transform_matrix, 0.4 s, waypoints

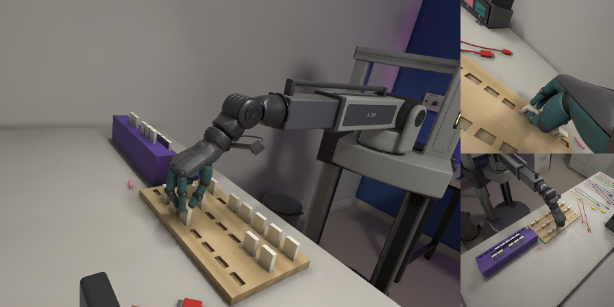R 760 -253 883, 4 -1 -100, 95 -31 4, 12, tips 15 33 122, 24 60 122, 6 62 123, -8 32 78, -18 32 70. Base. Camera 1192 92 1200, -81 -49 -33, -56 81 17
matrix: 0.313 0.949 0.040 0.760 0.950 -0.313 -0.011 -0.253 0.002 0.041 -0.999 0.883; gripper: 0.012; thumb: 0.015 0.033 0.122; index: 0.024 0.060 0.122; middle: 0.006 0.062 0.123; ring: -0.008 0.032 0.078; little: -0.018 0.032 0.070
base: 0.000 0.000 0.000

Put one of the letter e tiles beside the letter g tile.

matrix: 0.313 0.949 0.040 0.760 0.950 -0.313 -0.011 -0.254 0.002 0.041 -0.999 0.872; gripper: 0.000; thumb: 0.015 0.034 0.122; index: 0.024 0.053 0.121; middle: 0.006 0.054 0.123; ring: -0.008 0.032 0.077; little: -0.018 0.033 0.070
